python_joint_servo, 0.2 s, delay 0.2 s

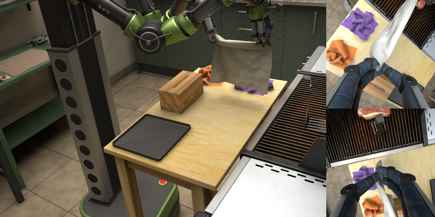R joints -15 44 81 29 -91 127, 720 -11 247, 20 -3 -98, -28 -96 -3, 0, tips 0 -6 144, 12 1 145, -12 2 146. L joints -22 17 126 24 -96 143, 533 2 247, 30 -5 -95, 37 -91 16, 0, tips 0 3 145, 12 -5 146, -12 -2 146. Torso joints 748. Base. Camera 915 -1161 687, -41 76 -51, 90 41 -11
right.servo_j([-0.254, 0.765, 1.416, 0.514, -1.595, 2.209])
right.gripper.move(0.000)
right.move_thumb(0.000, -0.006, 0.144)
right.move_index(0.012, 0.001, 0.145)
right.move_middle(-0.012, 0.002, 0.146)
left.servo_j([-0.386, 0.302, 2.197, 0.413, -1.668, 2.488])
left.gripper.move(0.000)
left.move_thumb(0.000, 0.003, 0.145)
left.move_index(0.012, -0.005, 0.146)
left.move_middle(-0.012, -0.002, 0.146)
torso.move(0.748)
base.move(0.000, 0.000, 0.000)

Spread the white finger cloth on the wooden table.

right.servo_j([-0.282, 0.769, 1.342, 0.509, -1.540, 2.186])
right.move_thumb(0.000, 0.024, 0.124)
right.move_index(0.012, -0.021, 0.131)
right.move_middle(-0.012, -0.023, 0.131)
left.servo_j([-0.332, 0.262, 2.185, 0.458, -1.647, 2.448])
left.move_thumb(0.000, -0.030, 0.121)
left.move_index(0.012, 0.021, 0.130)
left.move_middle(-0.012, 0.024, 0.130)
